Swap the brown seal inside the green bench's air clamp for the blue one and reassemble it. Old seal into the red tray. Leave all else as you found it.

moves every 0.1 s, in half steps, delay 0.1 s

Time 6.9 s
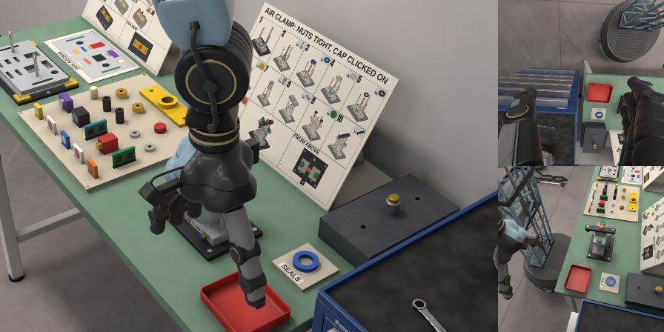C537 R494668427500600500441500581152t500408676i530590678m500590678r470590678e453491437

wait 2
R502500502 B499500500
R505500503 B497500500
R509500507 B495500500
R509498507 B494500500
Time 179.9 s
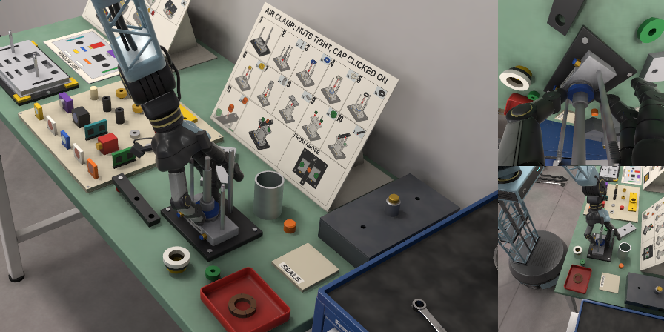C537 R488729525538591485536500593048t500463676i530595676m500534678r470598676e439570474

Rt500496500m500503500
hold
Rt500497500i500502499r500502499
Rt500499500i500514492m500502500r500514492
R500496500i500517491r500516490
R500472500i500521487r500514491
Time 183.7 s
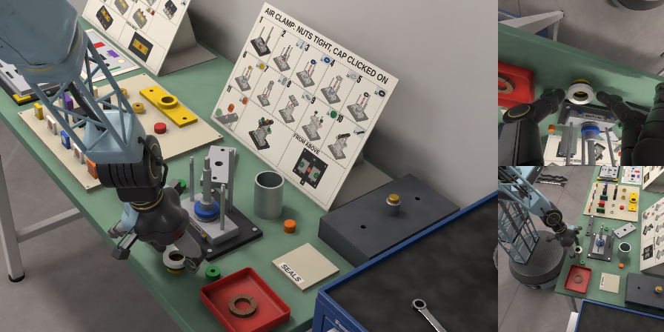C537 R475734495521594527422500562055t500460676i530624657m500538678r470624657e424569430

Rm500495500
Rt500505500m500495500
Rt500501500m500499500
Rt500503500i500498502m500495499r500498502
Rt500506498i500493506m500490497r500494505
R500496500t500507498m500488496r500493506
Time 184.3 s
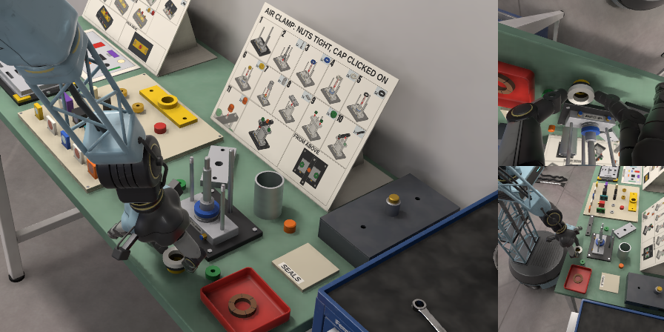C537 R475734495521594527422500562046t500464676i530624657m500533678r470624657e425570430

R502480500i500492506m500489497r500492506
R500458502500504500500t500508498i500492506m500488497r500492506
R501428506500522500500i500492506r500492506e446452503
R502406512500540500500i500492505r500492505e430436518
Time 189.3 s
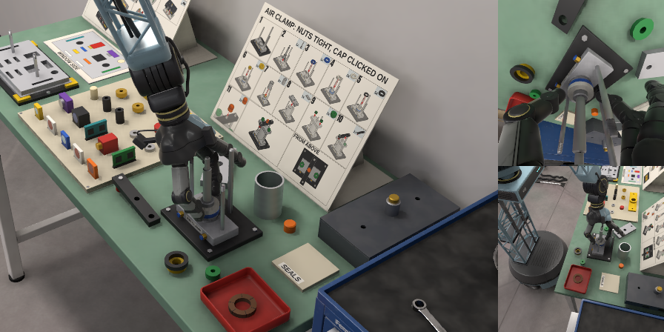C537 R488724525532594488537500593054t500460675i530616663m500537678r470619662e431561481

R497396490501466504500i500504497r500505495e422442444
R496414486501462504500t500503500i500500499m500495499r500503497e431454441
R496432482501462504500t500500501i500501499m500499500r500503497
R493438481501462504500t500501500m500498500e443470449
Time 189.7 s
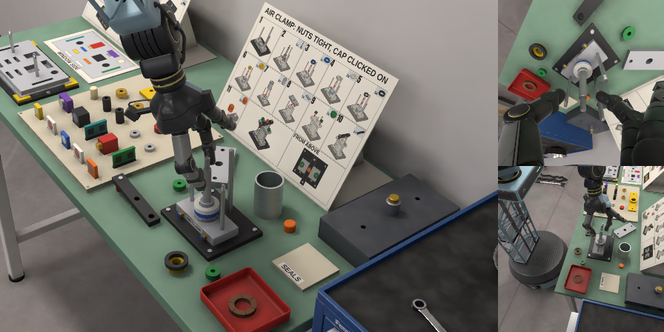C537 R487704524533594495516500599053t500461675i530624658m500537678r470621661e417550471

R487452467501462504500i500503497m500501501r500503497e442472459
R481472452501460504500t500501500i500504496r500503497e446476461
R478502440501456504500e467490448
R475538433499448506500r500503497e502516423
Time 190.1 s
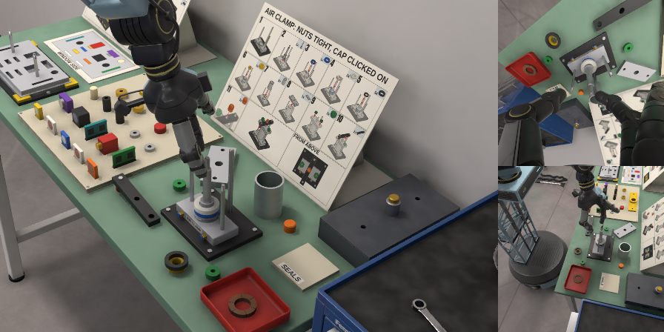C537 R484694518531595503488500599051t500462675i530621660m500536678r470620662e404544462

R474568431499442506500e529542399
R477586437499438506500r500503497e548562391
R480590442499440504500r500506494e554574392
R482594454498444502500r500507494e558580405
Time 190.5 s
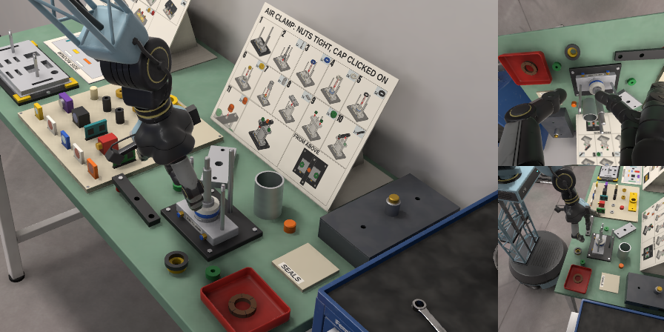C537 R479706504523596513450500586051t500462676i530621660m500536678r470618663e408551444

R485596462498450502500e558580425
R490582473498466502500r500504497e551562457
R494558487498484500500r500503497e537538489
R495528497498496500500e519514505
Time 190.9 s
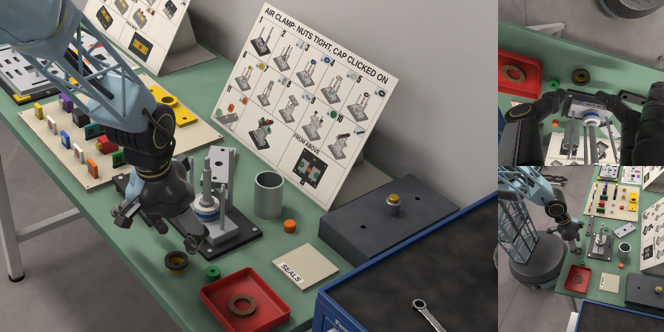C537 R476725496515597519423500564051t500462676i530621660m500536678r470623658e420567427

R498508498
R500500498
hold
hold
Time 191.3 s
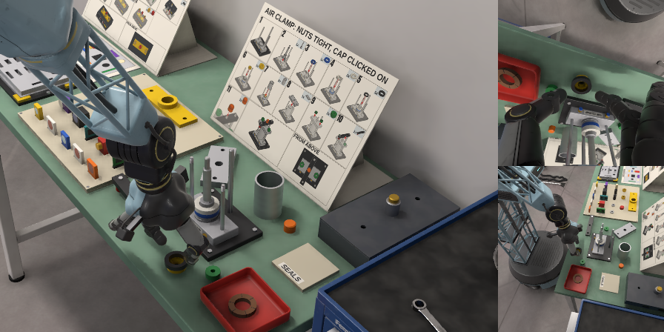C537 R475729495515597519422500562051t500462676i530621660m500536678r470625657e422569428

hold
R500508500
R500518502
R501528504
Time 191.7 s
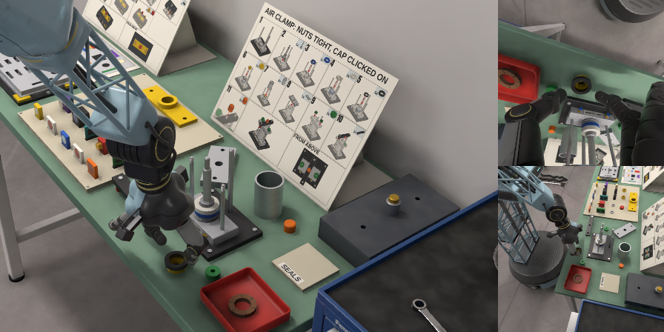C537 R475729495515597519422500562051t500462676i530621660m500536678r470625657e423569428

R502532502
R500528502
R500518500t500501500i500504497m500498500
R500508498t500504500m500495500
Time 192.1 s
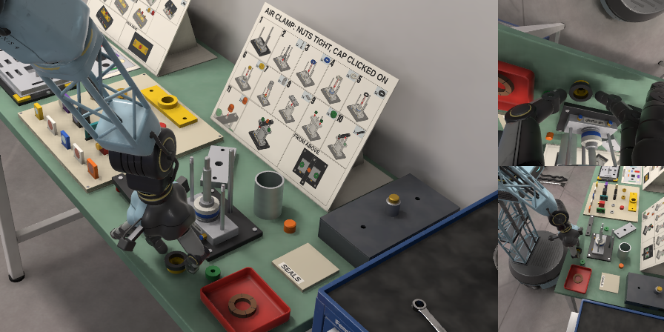C537 R475736496515597519422500562051t500462676i530621660m500536678r470625657e428571432

Rm500495500
R500500500t500504500m500495500
Rt500504500m500495500
Rt500504500
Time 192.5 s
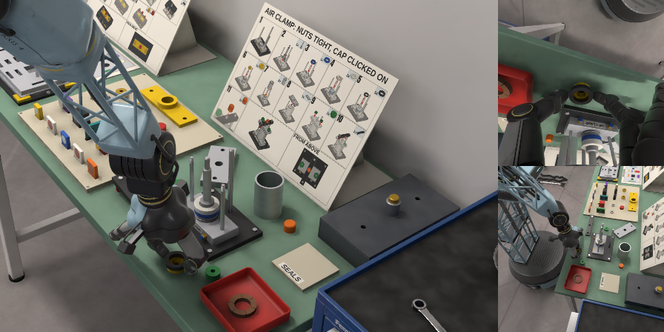C537 R475737496515597519422500562043t500465676i530624657m500531678r470625657e428572433

R500500500t500501500m500497499r500499501
Rt500504499i500496503m500493498r500496503
Rt500506498i500493506m500488496r500493506
Rt500507498i500493506r500493506
R500496500t500508498i500492506m500488497r500492506
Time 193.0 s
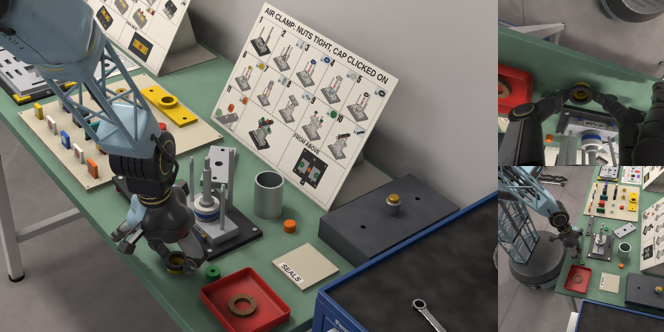C537 R475737496515597519422500562039t500467676i530620661m500529678r470620661e428572433

R500480500i500492506r500492506
R500458500500504500500i500492506r500492506
R501424504500520500500i500492505r500492505
R501400508500540500500i500492505r500492505e429426526
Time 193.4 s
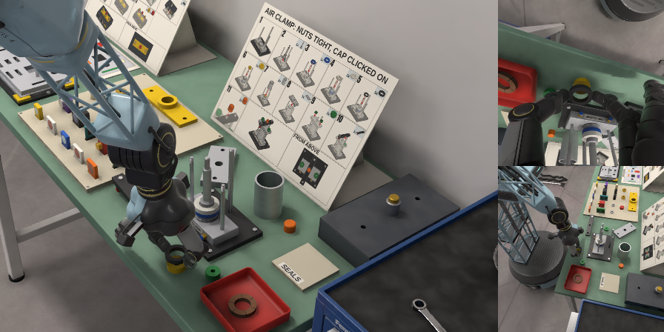C537 R476731496516597518423500564038t500467675i530611668m500529678r470611668e425569432

R504392518500556500500i500492505r500492505e424416553
R507400523500564500500i500492505r500492505e429420572
R515402536500570500500r500493504
R522398556500580502500
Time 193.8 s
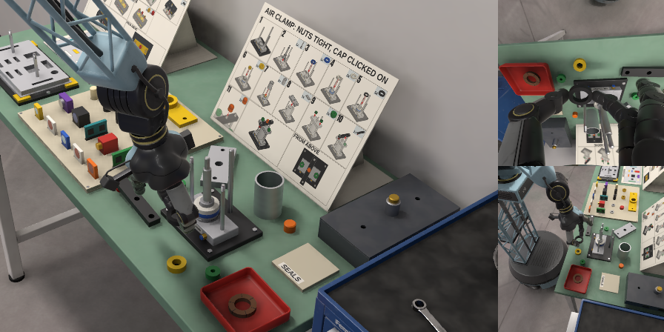C537 R477709499522597511456500590038t500467675i530601674m500529678r470601674e410553442

R528408569500580502500e464456592
R528438573500568502500e496482573
R530464569500556500500e517498562
R531478566500548500500i500500499r500498500e528506557
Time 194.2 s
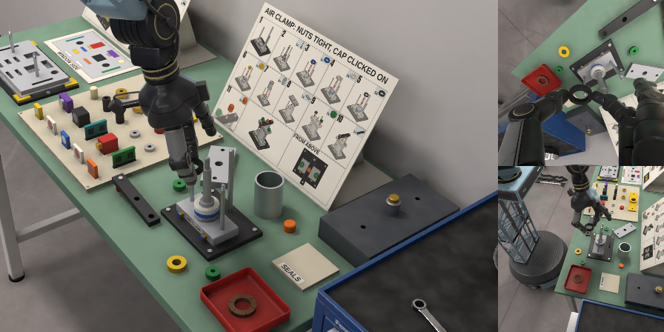C537 R483693512524597499507500600038t500467675i530599675m500529678r470598675e403543460

R527500565498538500500e543518551
R524530555498524500500i500499500r500498501
R514564530500512500500i500496502r500498501
R505584509
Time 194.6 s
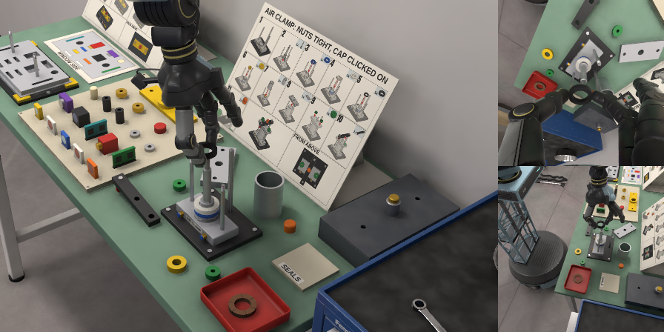C537 R488695525522597492531501595038t500467675i530598675m500529678r470596676e411547471

R498594498
R498590498e554538523
R498570498
R498544498
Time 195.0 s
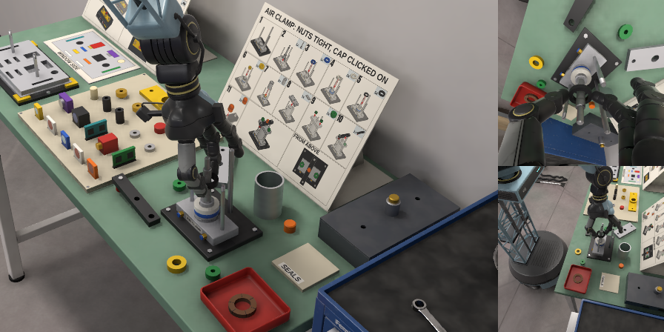C537 R488714525522597492532500595038t500467675i530595677m500529678r470595676e424555476

R498520500
hold
hold
R498508500
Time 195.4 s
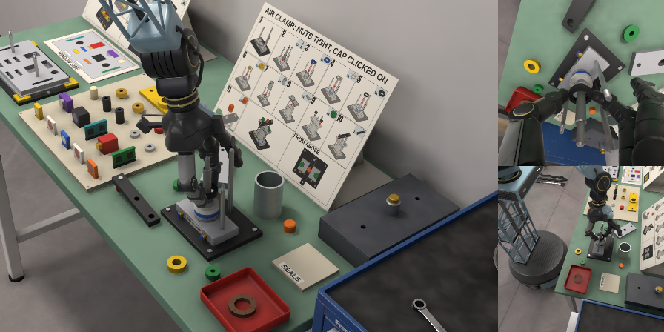C537 R488718525523597492532500595038t500467675i530595677m500529678r470595676e427558478

R498520502
R498524502
R500522500
R498518498
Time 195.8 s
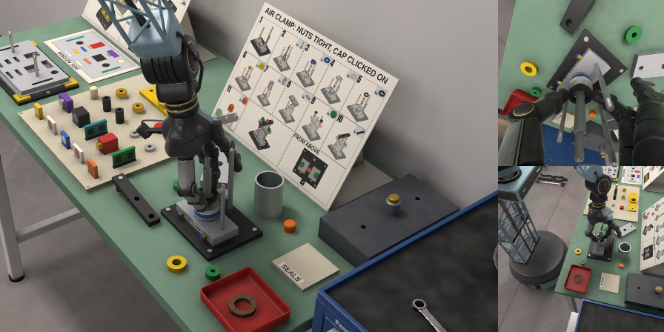C537 R488721525523597492532500595038t500467675i530595677m500529678r470595676e429559480

R500516500
hold
hold
hold
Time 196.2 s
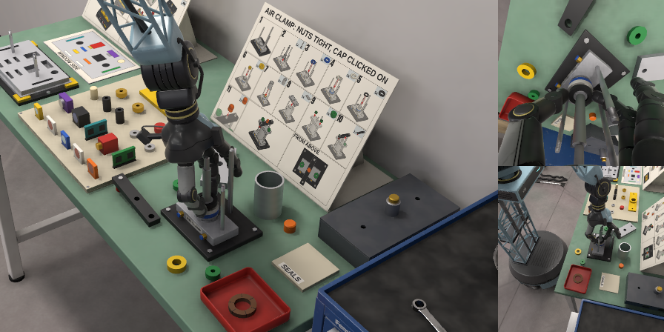C537 R488724525523597492532500595038t500467675i530595677m500529678r470595676e431561481

hold
Rt500506499m500491498
Rt500502500m500497500
Rt500499500m500501500
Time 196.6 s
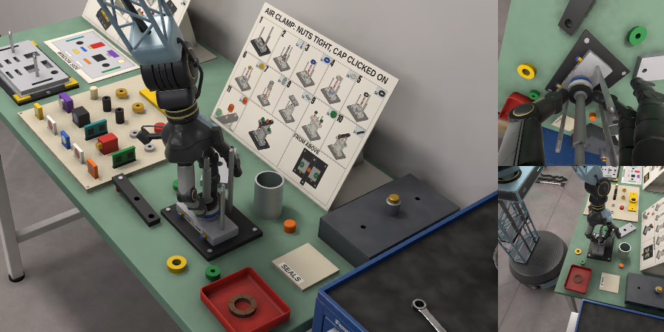C537 R488724525523597492532500595039t500467676i530595677m500529678r470595676e431561481

hold
R500502500t500499500
Rt500499500m500501500
Rt500497500m500503500
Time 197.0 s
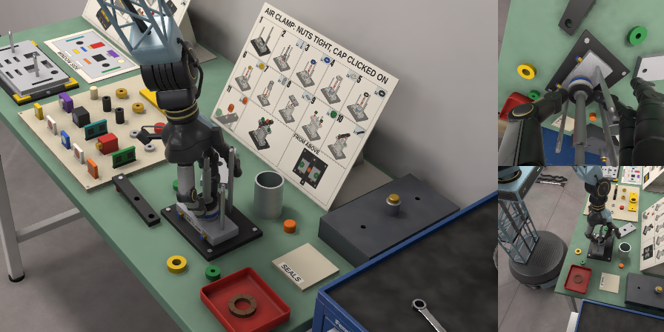C537 R488724525523597492532500595042t500466676i530595677m500531678r470595676e431561481

Rt500496500m500504500
Rt500496500
Rt500498500i500512493r500512494
R500496500i500517491m500501500r500519489
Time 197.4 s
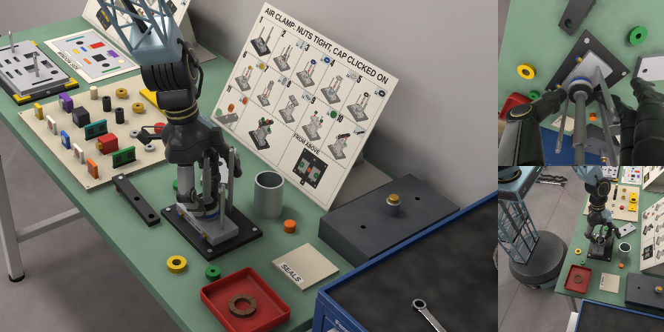C537 R488724525523597492532500595049t500462676i530595677m500534678r470595676e431561482

R500486500i500523485r500520488
R500472500i500517488r500516489
R500448500i500513490r500512491e470476476
R500428500r500509493e459466469
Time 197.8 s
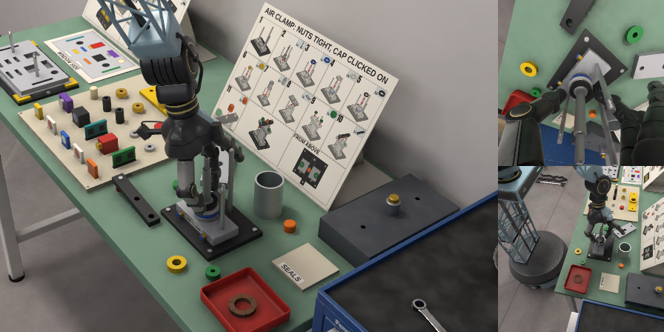C537 R488720525523597492532500595050t500462676i530618662m500535678r470617663e429559481

R500416498i500504497e451462468
R498414498500498500500i500501499e448462471
R497414492500486502500
R496414484501472504500
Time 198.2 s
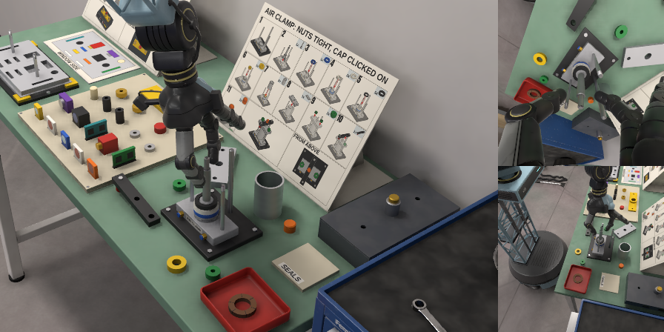C537 R488703525523597493530500595050t500462676i530624658m500535678r470624657e419551475

R490434471501464506500t500503500m500497500e442468457
R482468454501458508500m500496499e450474471
R476502441501452508500t500505499i500499501m500491498r500497502e465484468
R474538431499442510500t500502500i500502498m500499500r500500499e498508444
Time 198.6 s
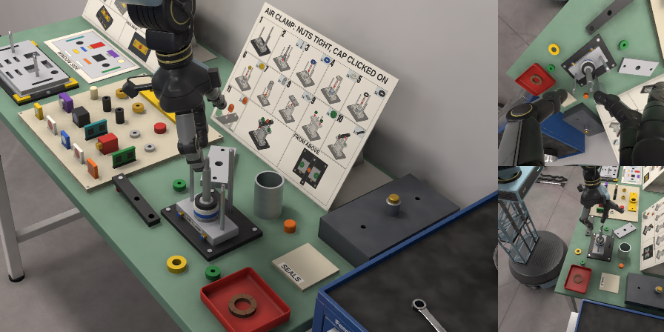C537 R485692518521598499503500600045t500464676i530622659m500532678r470624657e407545467

R474568425497434510500t500502500m500498500r500501499e529532417
R472592429497426510500t500500501i500503497m500503501
R475602435495422511500i500504496
R479608448495424511500
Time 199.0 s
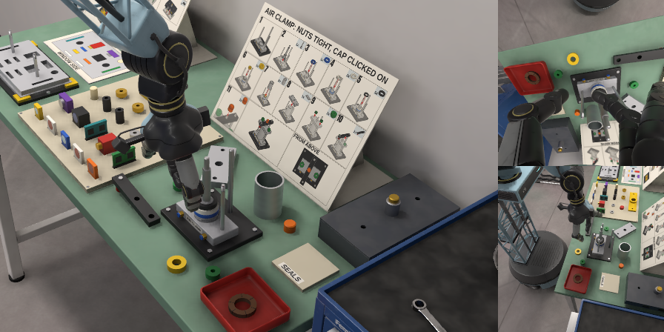C537 R479707504512599506455500589041t500466676i530621660m500530678r470625657e411550452

R485608462493432509500
R491592475495454505500
R494564489496478501500
R497534496498492498500
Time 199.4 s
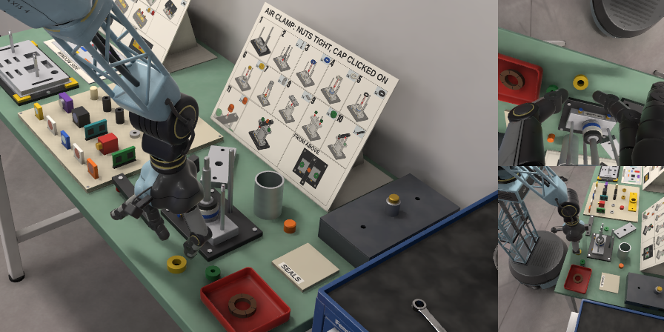C537 R476728496504600506422499563043t500465676i530622660m500532678r470625657e426566439

R498512500
hold
R500498500500502500500
hold
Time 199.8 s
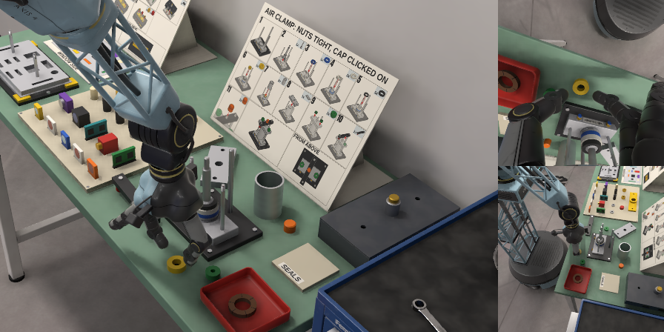C537 R475730496505600505421500561043t500465676i530622660m500532678r470625657e428568440

hold
R500504500
R500510502
R502520502
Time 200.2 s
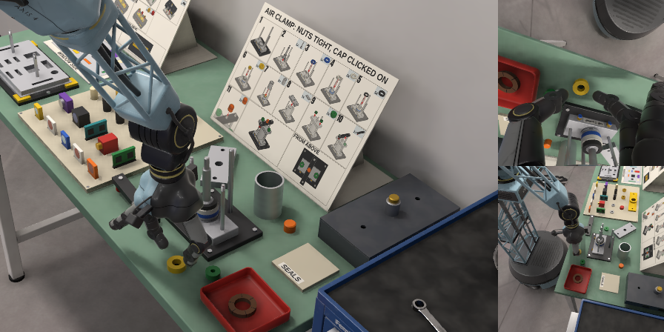C537 R475731496504600505422500562043t500465676i530622660m500532678r470625657e429568440

R502530500e520520501
R500530500
R498524500t500501499i500503497
R498512500t500505499m500497500
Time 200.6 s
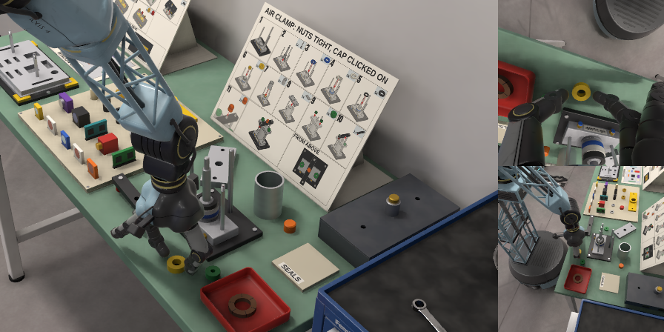C537 R476736496504600505421500562043t500465676i530622660m500532678r470625657e432571441

Rt500506499m500495500
R500500500t500505500
Rt500504500m500495500
Rt500504500m500496500
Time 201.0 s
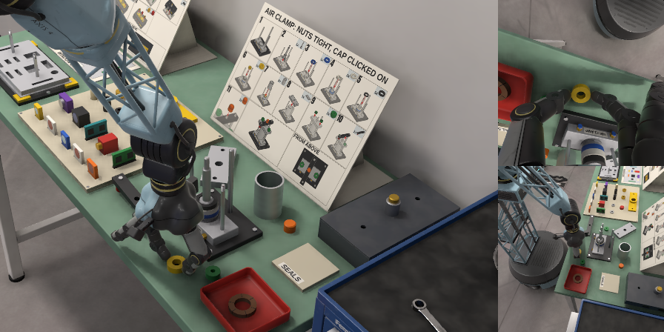C537 R476737496504600505422500562033t500470676i530621660m500527678r470625657e433572442

Rt500502500i500503497m500497499r500499501
Rt500504499i500501499m500493498r500495504
Rt500506498i500496503m500489496r500493506
R500492500i500493505r500493506
R500476500t500508498i500493505m500489497r500492506
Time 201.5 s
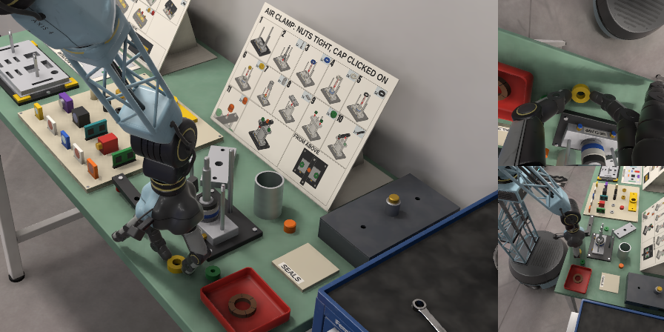C537 R476737496504600505422500562030t500472676i530618663m500525678r470621660e433572442

R500448500500510500500i500496503r500492506
R501422504500524500500r500492506
R503402510500542500500i500501499r500492505
R509392519500560500500r500492505e431432526
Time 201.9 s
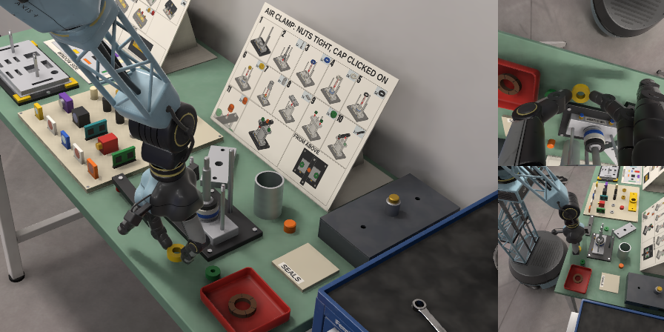C537 R476728496505600505427501568029t500472676i530608670m500525677r470612667e427565442

R514388530500572502500e433434541
R520392544500576502500r500494503e441440556
R527404563500578502500e459454568
R533418578500578500500i500504497r500495502e480468573
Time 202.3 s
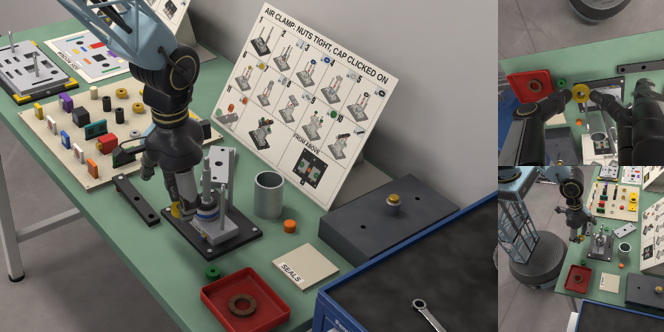C537 R478705502507600502466500594029t500472676i530604673m500525677r470604672e413551451

R538440584500568500500r500495502e502484570
R538462584500554502500e519500564
R529486567500536502500r500496502e527510547
R520502546500518500500
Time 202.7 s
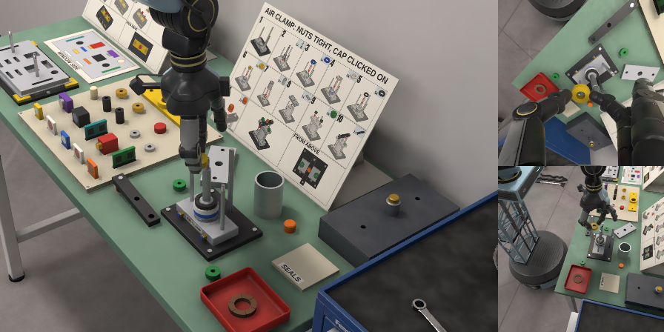C537 R486692518507600499515500599029t500472676i530602674m500525677r470597675e412548465

R511506523
hold
hold
hold
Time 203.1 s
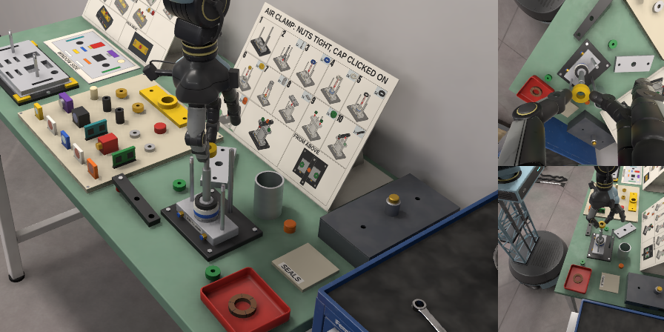C537 R489692525506600498523501597029t500472676i530602674m500525677r470595676e415549469

R498510502
R498522502
R498538502
R500546500
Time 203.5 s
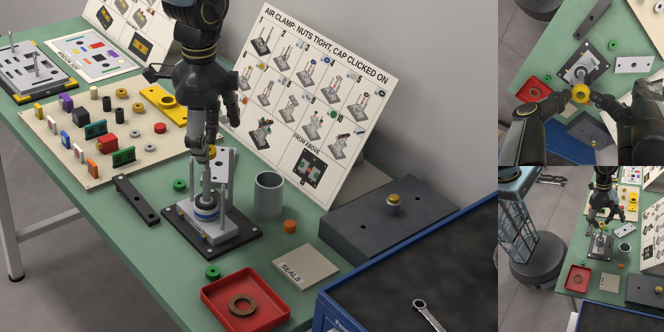C537 R488694525507600498523500597029t500472676i530602674m500525677r470595676e417550469

R500544500
R500536500
R498544500
R498560500
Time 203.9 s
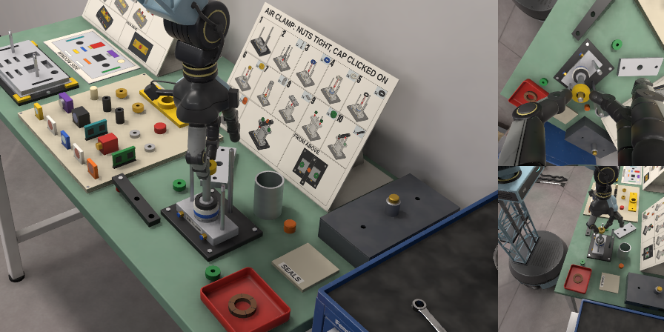C537 R489703525506600498523501597029t500472676i530601674m500525677r470595676e422554471

R500574500
R500572500e542536512
R500550500
R500526500
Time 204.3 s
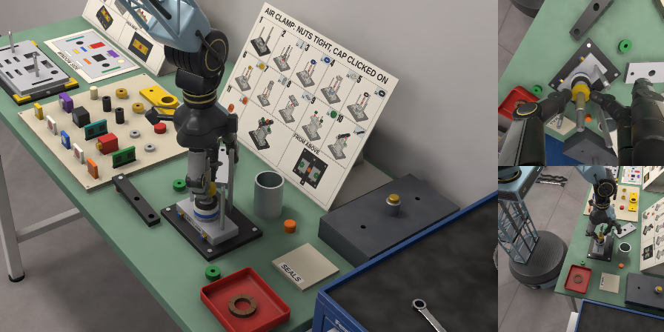C537 R488717525506600498523501597029t500472676i530601674m500525677r470595676e430560474

R498508500
hold
hold
Rt500506498i500505497m500492498
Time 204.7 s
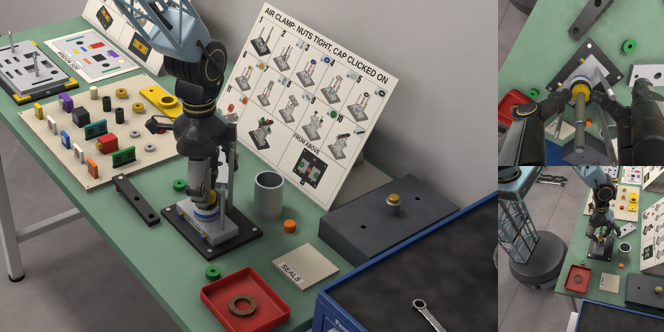C537 R488720525507600498523500597029t500472676i530601674m500525678r470595676e432562475

Rt500502499i500502499m500497499
Rt500499500i500501500m500501500
R500502500i500499500
Rt500499500
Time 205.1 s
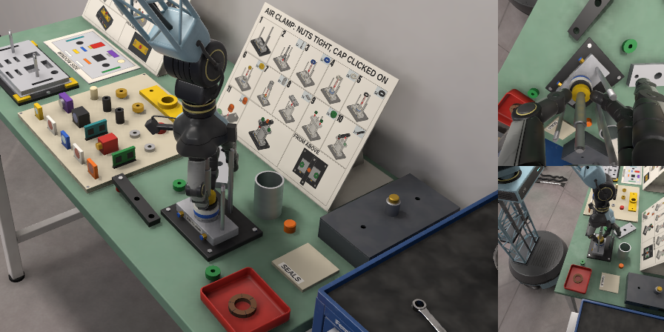C537 R488720525507600498523500597032t500472675i530602674m500527678r470595676e432562475

Rt500499500m500501500
Rt500496500i500505497m500503500r500506497
Rt500495500m500504500
Rt500496500i500505497r500506497
Rt500498500i500510493r500514492
